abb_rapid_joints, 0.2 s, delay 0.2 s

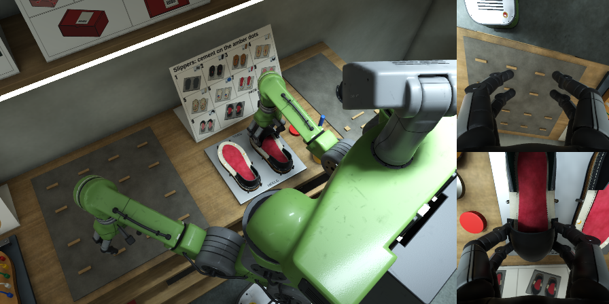R joints 2 -25 76 57 54 -140 -27, 467 -208 70, 0 0 -100, 19 98 0, 62, tips 19 -39 146, 18 39 147, -18 39 147, -18 -40 146. L joints 29 -19 96 40 107 163 -11, 437 391 184, 0 0 -100, 0 100 0, 62, tips 19 39 147, 18 -39 147, -18 -39 146, -18 39 147. Torso joints 740. Base. Camera -42 431 1192, 40 -37 -84, -68 -74 0
T_ROB_R: MoveAbsJ [1.5,-24.5,76.5,56.7,53.7,-139.7,-26.6], vmax, fine, tool0;
T_ROB_R: g_MoveTo 62.1;
T_ROB_R: Set_thumb [18.8,-39.4,146.4];
T_ROB_R: Set_index [18.4,38.7,146.6];
T_ROB_R: Set_middle [-18.4,38.8,146.5];
T_ROB_R: Set_ring [-18.4,-39.6,146.1];
T_ROB_L: MoveAbsJ [28.6,-19.0,96.4,40.4,107.0,162.5,-11.3], vmax, fine, tool0;
T_ROB_L: g_MoveTo 62.1;
T_ROB_L: Set_thumb [18.6,38.7,146.7];
T_ROB_L: Set_index [18.4,-39.4,146.9];
T_ROB_L: Set_middle [-18.4,-38.8,146.4];
T_ROB_L: Set_ring [-18.4,39.2,146.7];
Set_torso [740.3];
Set_base [0.0,0.0,0.0];

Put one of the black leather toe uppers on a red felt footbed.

T_ROB_R: MoveAbsJ [1.5,-24.4,75.9,56.9,53.4,-139.2,-27.0], vmax, fine, tool0;
T_ROB_R: g_MoveTo 47.1;
T_ROB_R: Set_thumb [18.7,-26.4,144.6];
T_ROB_R: Set_index [18.4,16.8,142.6];
T_ROB_R: Set_middle [-18.4,18.6,143.2];
T_ROB_R: Set_ring [-18.4,-17.8,141.5];
T_ROB_L: MoveAbsJ [28.6,-19.1,96.4,40.4,107.0,162.5,-11.3], vmax, fine, tool0;
T_ROB_L: g_MoveTo 62.5;
T_ROB_L: Set_thumb [18.6,38.8,146.8];
T_ROB_L: Set_index [18.4,-39.2,147.0];
T_ROB_L: Set_middle [-18.4,-38.5,146.4];
T_ROB_L: Set_ring [-18.4,39.8,146.4];
